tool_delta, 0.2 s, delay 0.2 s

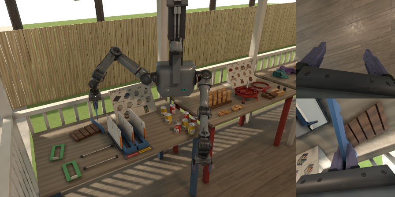R -454 837 1555, -6 100 -3, -95 -6 -30, 10. L 318 1096 1102, 0 100 0, 100 0 -2, 94. Base. Camera 1872, -2 44 90, 100 4 0

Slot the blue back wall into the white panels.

R516467403502498540490 L500500500 B500500500
